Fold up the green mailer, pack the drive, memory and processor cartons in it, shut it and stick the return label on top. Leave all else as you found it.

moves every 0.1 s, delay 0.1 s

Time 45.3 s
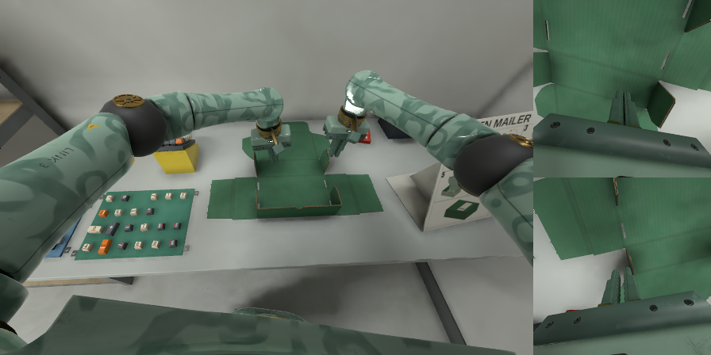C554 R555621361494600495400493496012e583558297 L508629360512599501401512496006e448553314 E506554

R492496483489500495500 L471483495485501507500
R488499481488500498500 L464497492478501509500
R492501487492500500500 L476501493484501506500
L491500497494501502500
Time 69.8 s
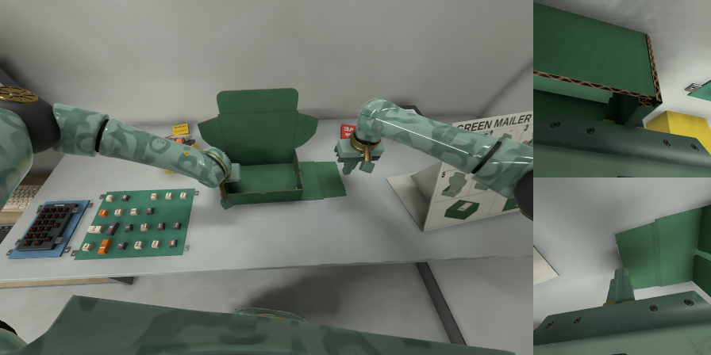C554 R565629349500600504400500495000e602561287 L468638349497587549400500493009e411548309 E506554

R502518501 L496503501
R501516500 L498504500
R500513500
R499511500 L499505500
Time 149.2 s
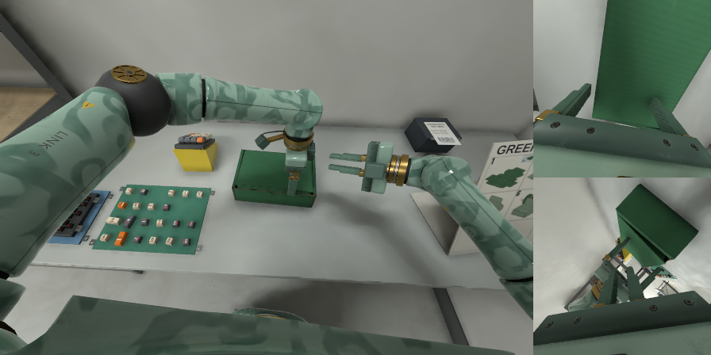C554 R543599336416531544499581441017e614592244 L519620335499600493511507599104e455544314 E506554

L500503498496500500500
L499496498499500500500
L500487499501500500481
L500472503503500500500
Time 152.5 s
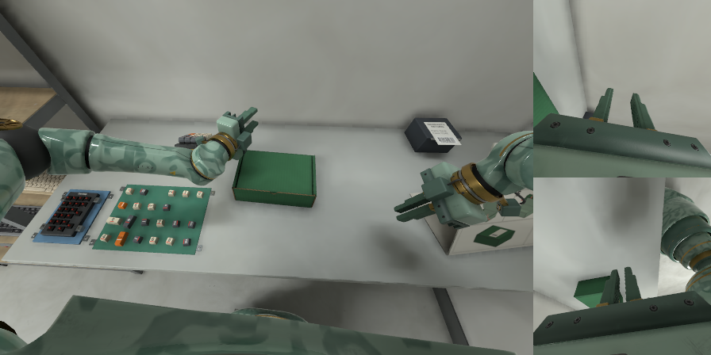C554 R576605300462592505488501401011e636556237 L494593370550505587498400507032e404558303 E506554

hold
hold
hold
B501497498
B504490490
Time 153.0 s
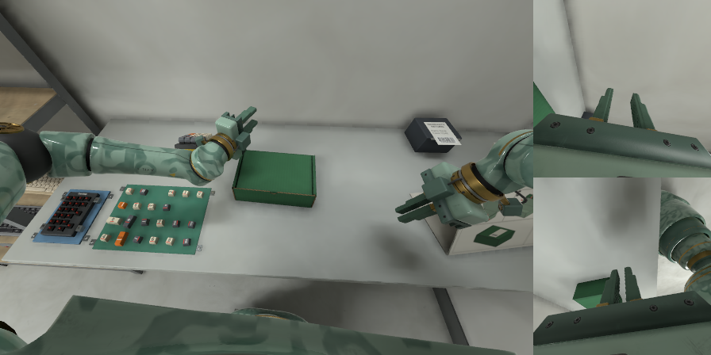C554 R577606300463593504489500401011e636556237 L493593371550503587498400505032e403559303 E506554

B509480479
B513469469
B516459459
B519452451
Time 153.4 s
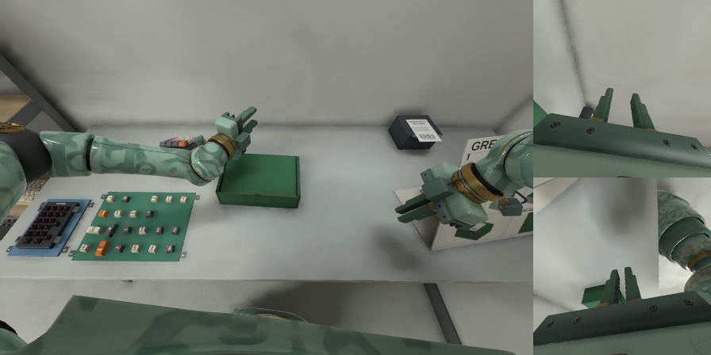C554 R577605300463593504489500401011e637556237 L493593371550503587497400505032e404559303 E506554

B521446446
B522442442
B523440440
B522441441
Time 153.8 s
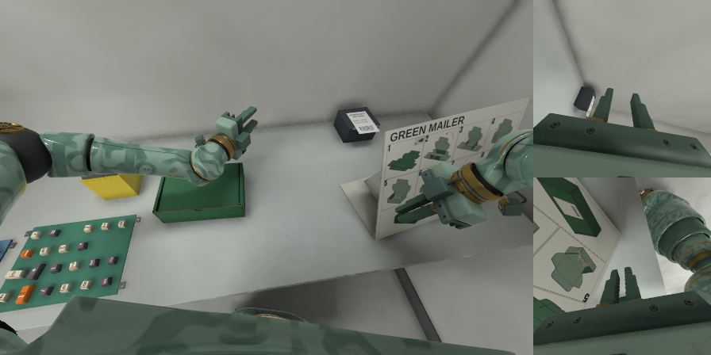C554 R577605300463593504489500401011e636556237 L493593371550503587497400505032e404559302 E506554

B521444444
B520449449
B517457456
B514465465
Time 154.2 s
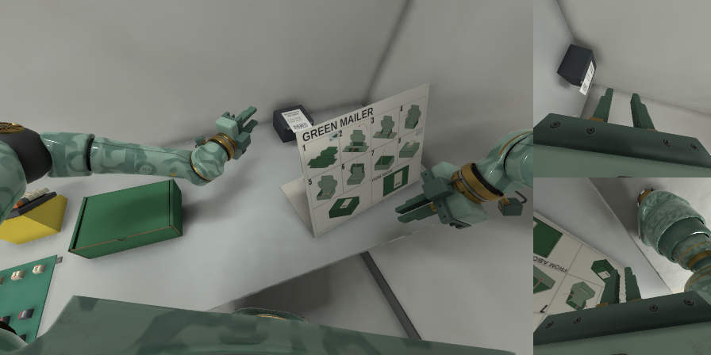C554 R576606300462593504489500401011e636556237 L493593371550503587498400505032e403559303 E506554

B511475475
B506486486
hold
hold
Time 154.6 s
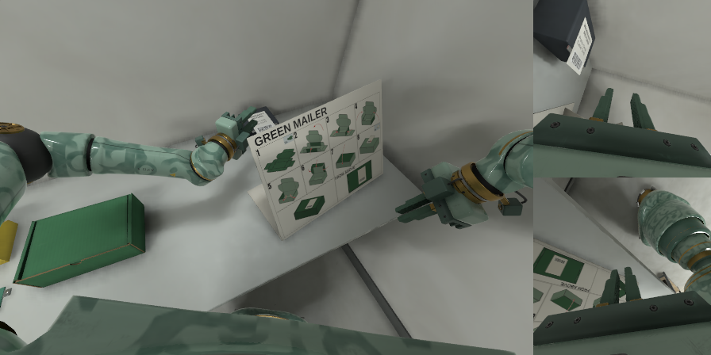C554 R576606300462592504489500401011e635556237 L493593371550503587498400505032e403559302 E506554

hold
hold
hold
hold
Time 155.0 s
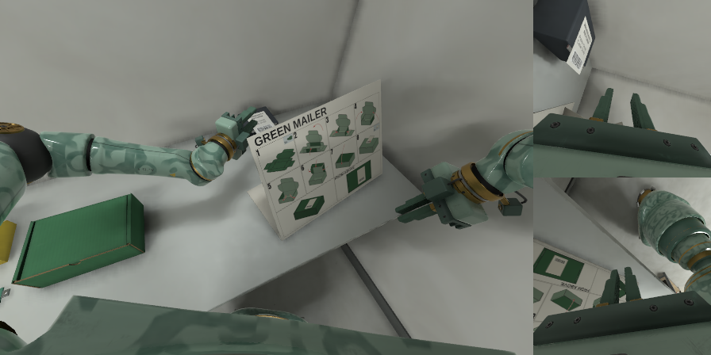C554 R576606300463593504489500401011e636556237 L493593371550503587498400505032e403559303 E506554

hold
hold
hold
L502521504
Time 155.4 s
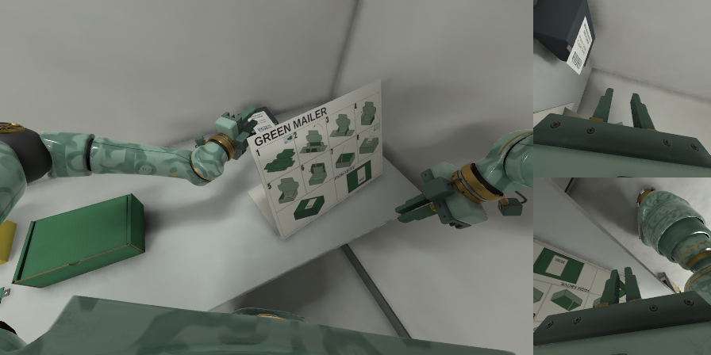C554 R576606300463593504489500401011e636556237 L493593371550503587498400505032e403559303 E506554

L503543508
L504550510500499500500e523527500
L505548510e526524501
L506542511
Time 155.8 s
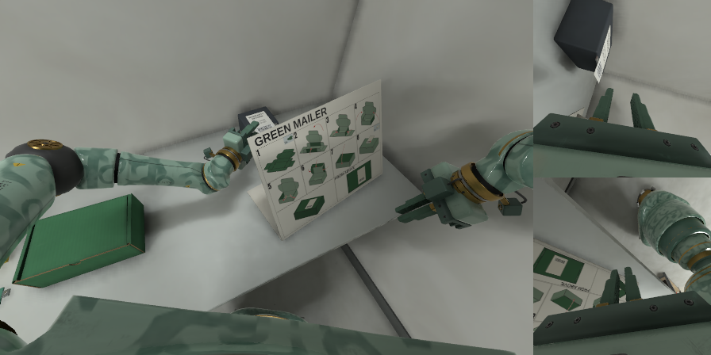C554 R577606300463593504489500401011e636556237 L495610374549502587498400504032e410567303 E506554

L506534512
L504518507
L501506502
hold
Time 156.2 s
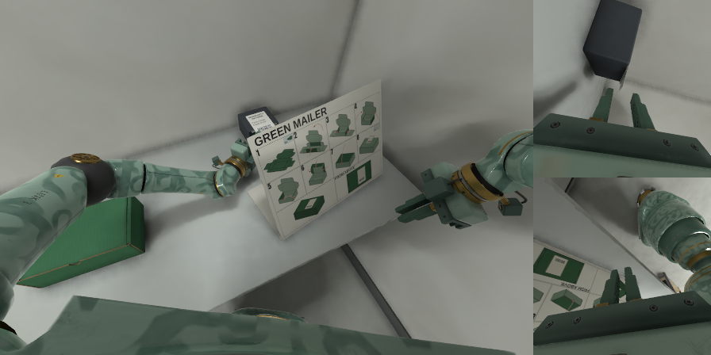C554 R576606300463593504489500401011e636556237 L497621378549502587497400504032e419575302 E506554

hold
L507500512500500500494
L514501523500500500488
L513501520
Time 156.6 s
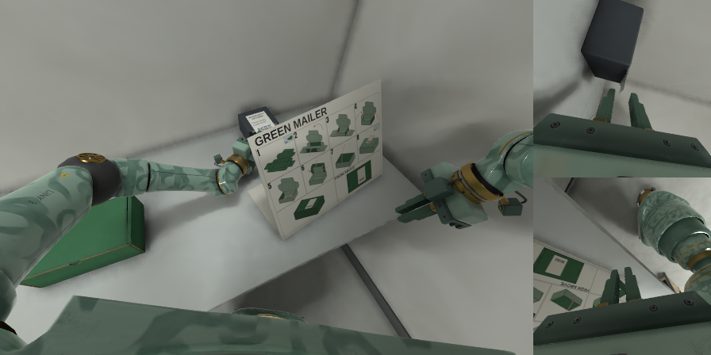C554 R577605300463593504489500401011e636556237 L499622382549502587497400504020e422576303 E506554

L507500512499500500480
L503499505
L501500502
L501496502
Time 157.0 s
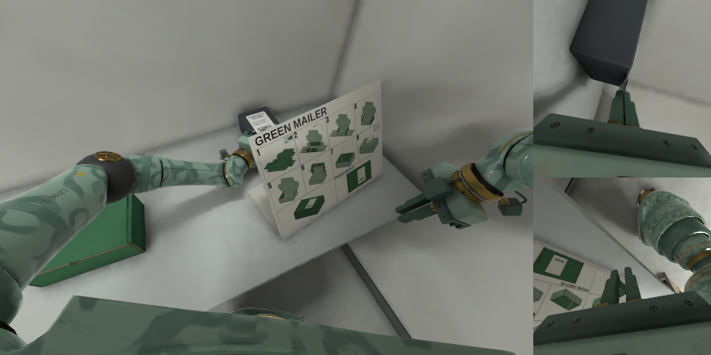C554 R577605300463593504489500401011e636556238 L502622387549502587497400504000e428576305 E506554

L501488501
L502473499500500500500e489483507
L503462495e484477508
L503457494e483476506
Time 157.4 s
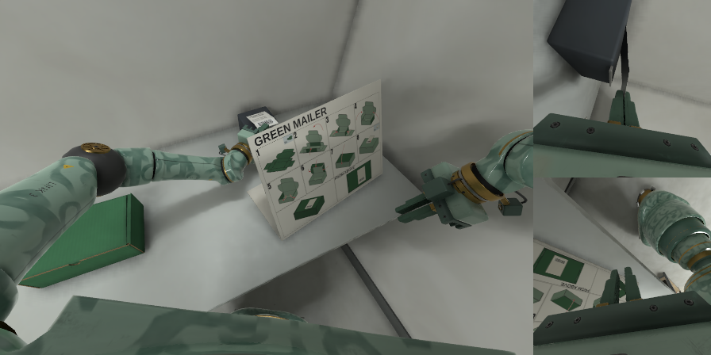C554 R576605300463593504489500401011e636556237 L502613386549503587498400505000e425572306 E506554

L502456494e484476505
L502457495e486476505
L502460496e489478504
L502475497e493486502
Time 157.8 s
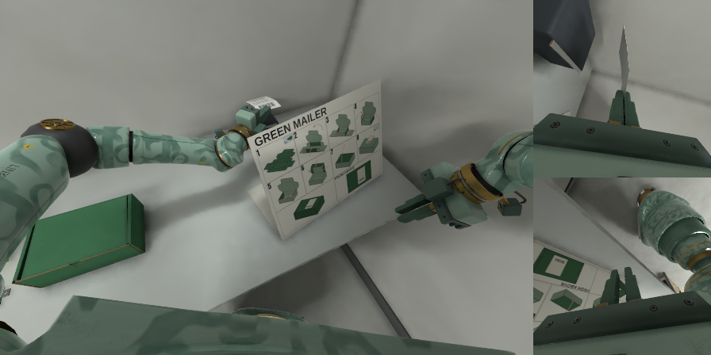C554 R576606300462593504489500401011e636556237 L503595384549503587498400505000e418561308 E506554

L501491498
hold
hold
hold
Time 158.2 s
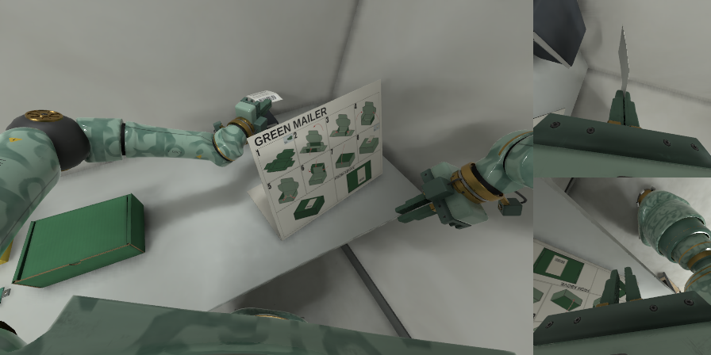C554 R576606300463593504489500401011e636556237 L504591383549503587498400505000e416558309 E506554

hold
hold
hold
L500499500 B499502502
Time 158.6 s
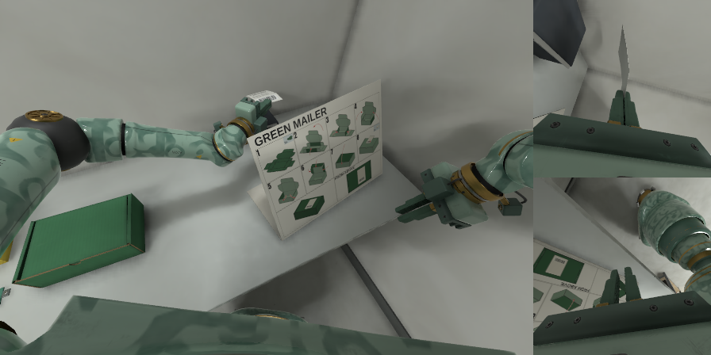C554 R576606300463593504489500401011e636556237 L504591383549503587498400505000e416558309 E506554

B497506506
L499499499 B494513513
B490521520
B486527527
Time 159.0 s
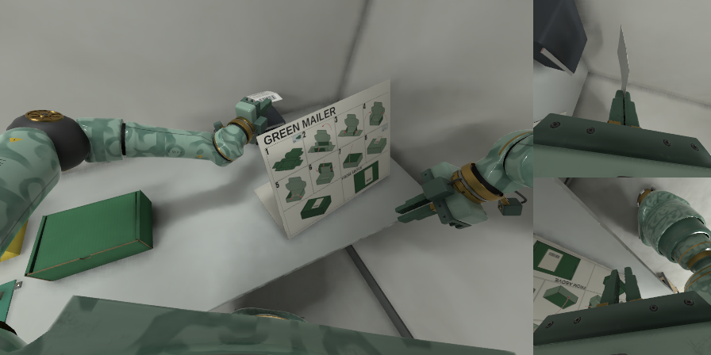C554 R576606300462593504489500401011e637556236 L503591383549503587498400505000e418558310 E506554

L498499499 B483533533
B481538537
B478542541
B476545544
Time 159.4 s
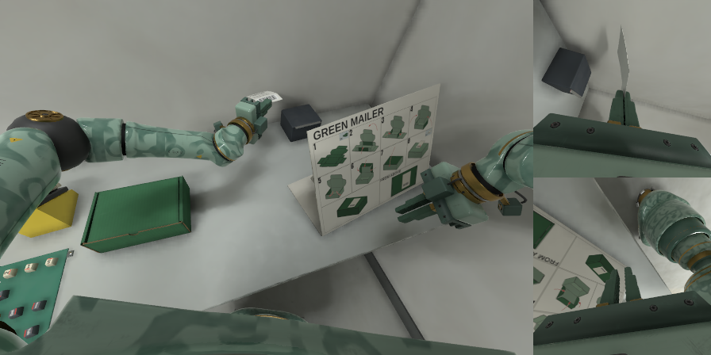C554 R576606300462593504489500401011e639556236 L504591383549503587498400505000e420558311 E506554

B476547546
B475547547
B475547547
B476546545
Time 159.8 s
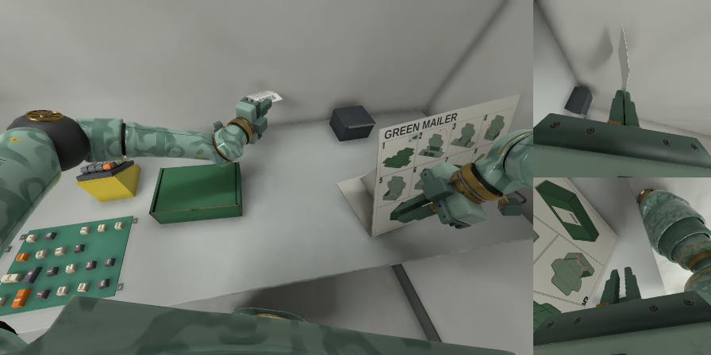C554 R577606300463593504489500401011e639556235 L504591383549503587498400505000e421558311 E506554

B478543543
B480540540
B482536535
B485530529
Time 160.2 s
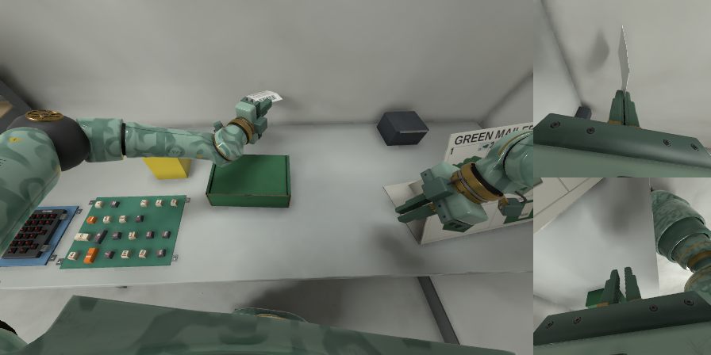C554 R577606300463593504489500401011e639556236 L504591383549503587498400505000e420558310 E506554

B488523523
B491517516
B495510509
hold
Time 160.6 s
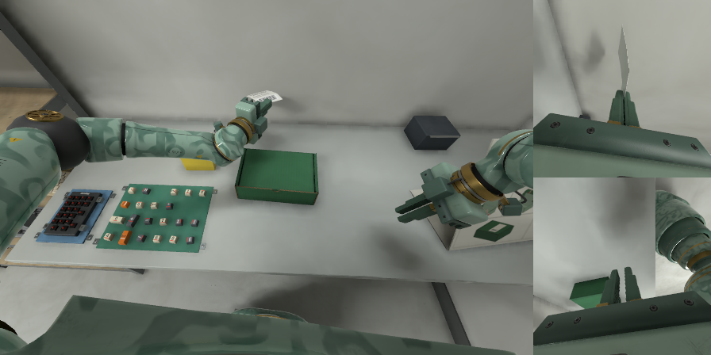C554 R577605300463593504489500401011e637556237 L504591383549503587498400505000e418558309 E506554

hold
hold
hold
hold
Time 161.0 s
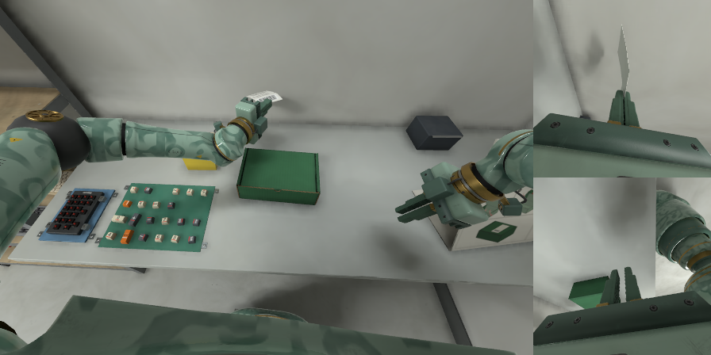C554 R576606300463593504489500401011e636556237 L504591383549503587498400505000e416558309 E506554

hold
hold
R486496517 L503503479500507500500
R472493535 L506507458499513500500
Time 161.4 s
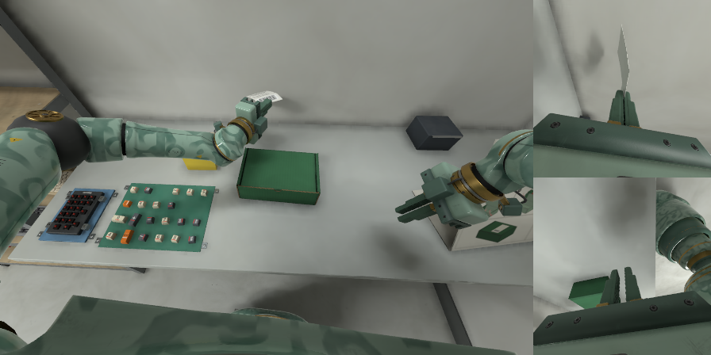C554 R576606301463593504489500401011e636556237 L504591382550503586498400505000e416558309 E506554

R467492541 L505510452499515501500e479499491
R468492541 L506510452499516501500e481498492
R468493540 L507509450499516500500e483500492
R466494539 L507511450499516500500e485501492
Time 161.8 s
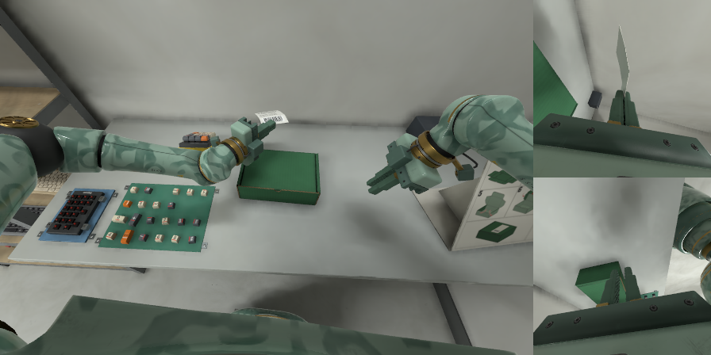C554 R562602319462592504489499401011e626565257 L507595361568505573500400507000e408558305 E506554

R464494537501500499500 L506513452499516501500
R462496535 L506516454499516501500
R461499533 L506522457499515500500
R459501532 L505527462499512500500e500512495
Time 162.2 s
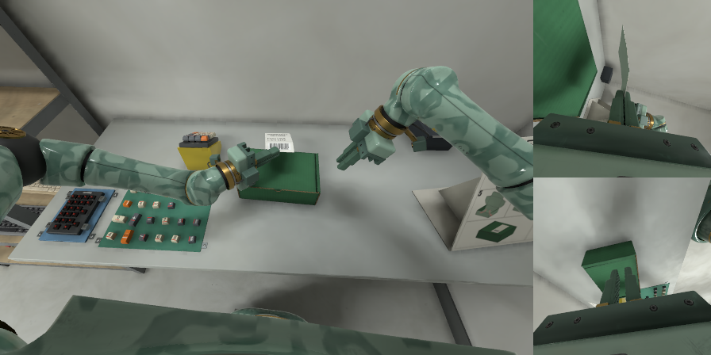C554 R546601335463593503489499401011e612567276 L509601341583507555503400508000e402559302 E506554

R458502531 L503518477500507500500
R457502530 L501505492500503500500
R457503529
R460502527 L500500499
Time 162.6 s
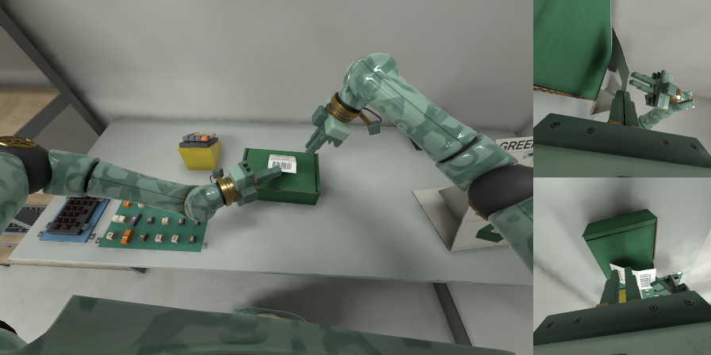C554 R528602349463593503489499401011e593567289 L510608333588507548503400509000e402563300 E506554

R475501516
R492500505
hold
hold
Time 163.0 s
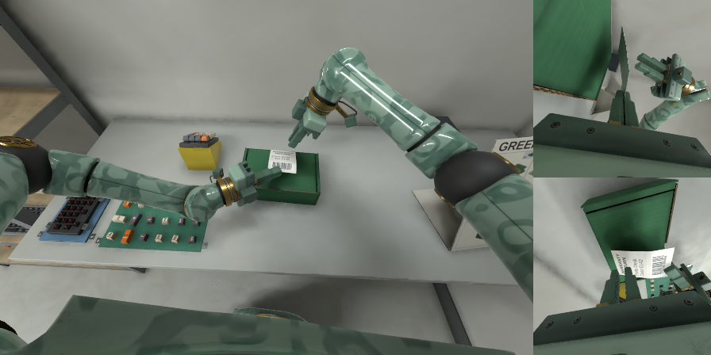C554 R519603355463593504489499401011e581565295 L510608333588507547504400509000e402563300 E506554

R486509501 L500508500497500502500
R473518503 L500518500495501503500
R477527501 L499522500494501503500
R488532499 L500519499494500503500
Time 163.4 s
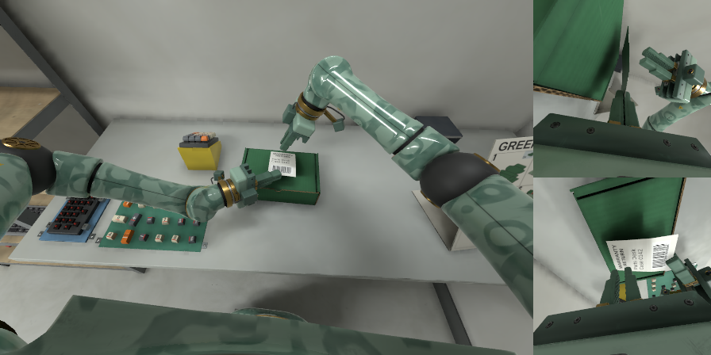C554 R513608356462593504489499401011e576567295 L511613333588512546506401513000e403564300 E506554

R496528499 L501511499
R499522499 L500504500499500501500
R499516499
R500511499 L499499499500500501514
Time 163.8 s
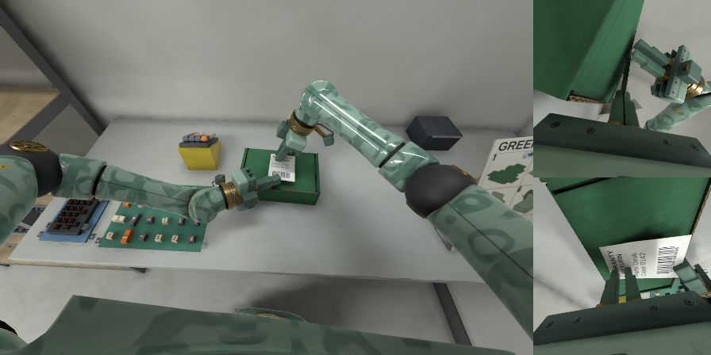C554 R511620355462593504489499401011e572572294 L510617333588516546509402518000e404565300 E506554

L500499499
R501506500 L500500499500500500500
hold
L498500499
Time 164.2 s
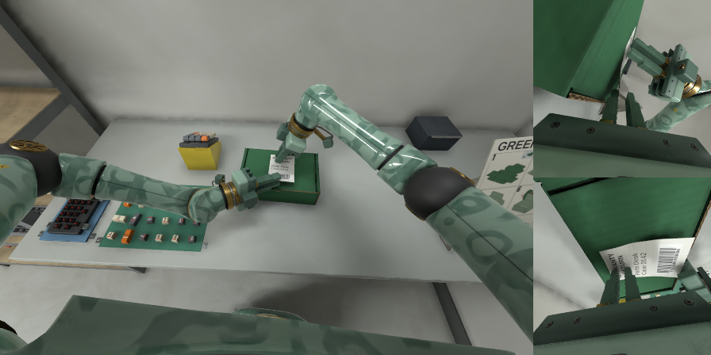C554 R511620356462592504489500401010e571573294 L510618333587516546509402518014e404565301 E506554

L488499492e489495496
R500504499 L476498485500500500504e478492490
R500497498 L469496482e473491485
R500490494 L467494482500500500516
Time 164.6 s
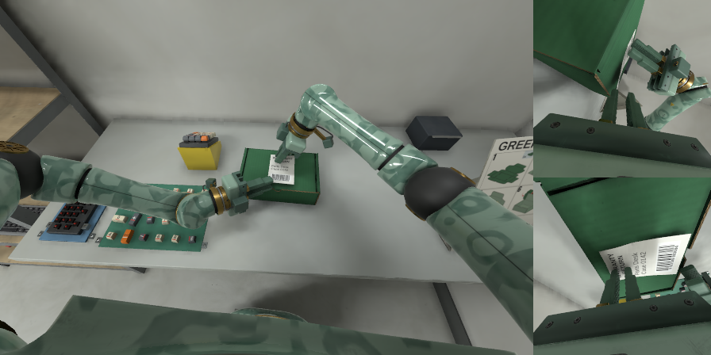C554 R511620355462593504489500401011e572573293 L503617328587517546509402518018e399564298 E506554

R498490482 L468490484
R497498471 L469487487500501499514
R498508477500500500500 L471482492
R499513490 L474478495500500500509e474484475
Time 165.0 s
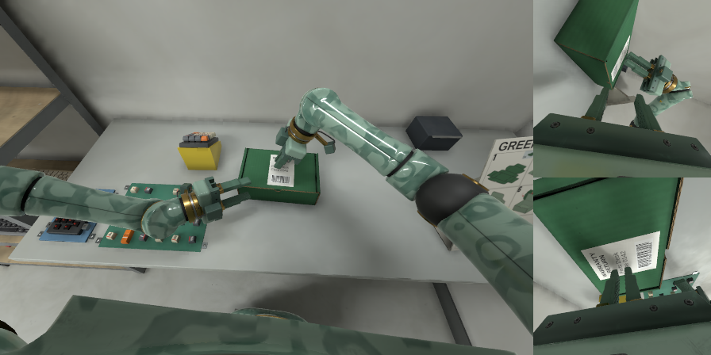C554 R510618347463593505489500401011e577575292 L489612322587517546509402518045e386558289 E506554

R499511497 L480476497e477485476
R500504498 L486477499
R500497497 L492486500
R499489493
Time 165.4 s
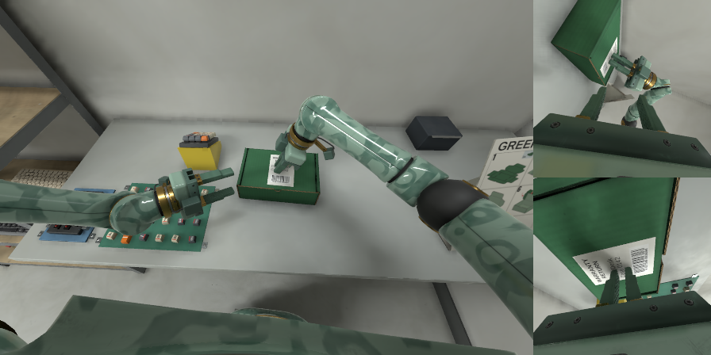C554 R510621346463593505488501401011e578577290 L481603321587517546509402518054e377551280 E506554

R498489483
R497498474
R498509479
R499514490
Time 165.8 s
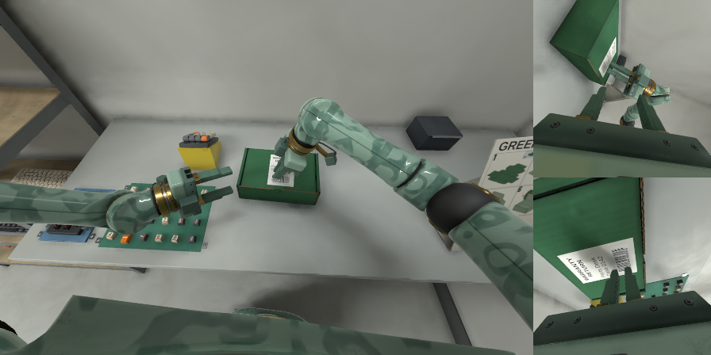C554 R509618338463593505488500401011e582577289 L480602321587517546509402518054e376551279 E506554

R500511497
hold
R500497498
R502486495499500500515
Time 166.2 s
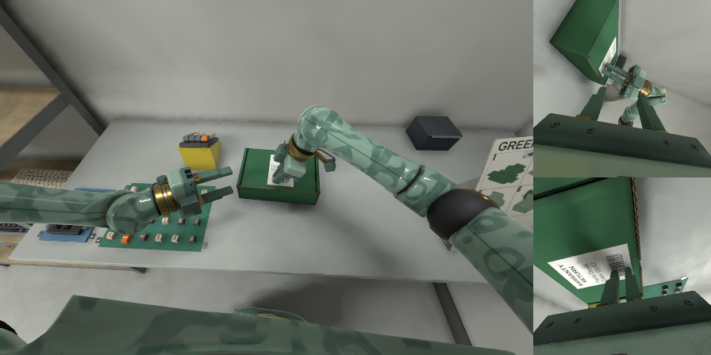C554 R509621337463593505488501401011e583579287 L480602321587517546509402518054e376551279 E506554

R512475491
R525471487500500500516
R530471485
R531471485499500500514e530487492
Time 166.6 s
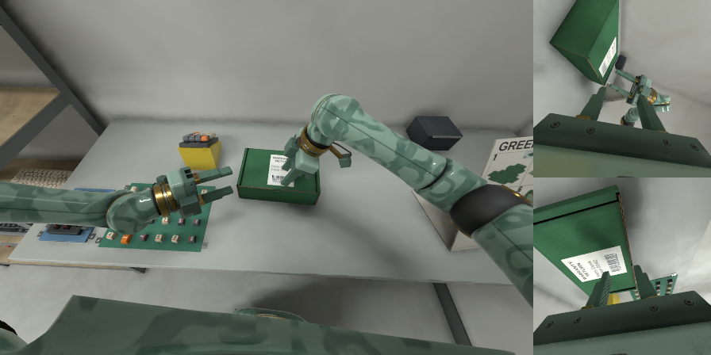C554 R516611332463593505488501401040e590575287 L480602321587517546509402518054e376551279 E506554

R531472486
R529474487
R518483491
hold
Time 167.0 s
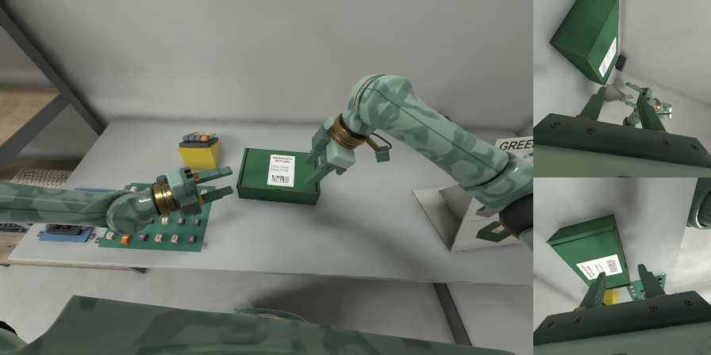C554 R528599326463593505488500401054e603569282 L480602321587517546509402518054e376551279 E506554

hold
R500499500
hold
hold
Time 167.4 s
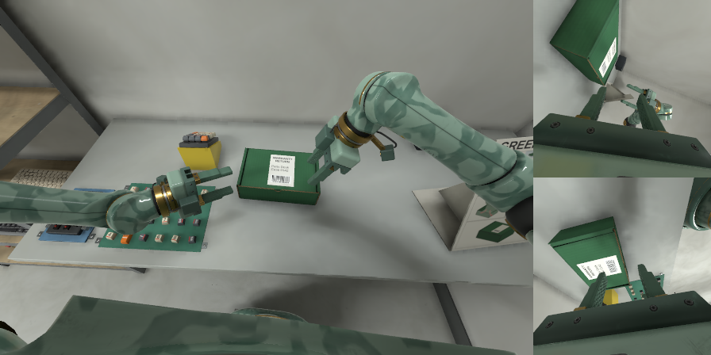C554 R529598326463593504488500401054e605568282 L480602321587517546509402518054e376551279 E506554

R500500500
hold
hold
hold
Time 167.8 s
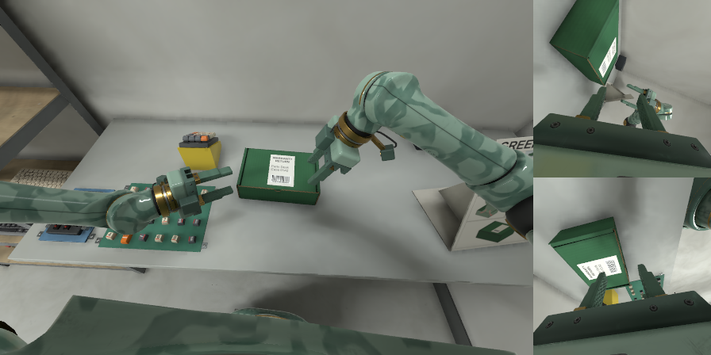C554 R529599326463593504488500401054e605568282 L480602321587517546509402518054e376551279 E506554

hold
hold
hold
hold
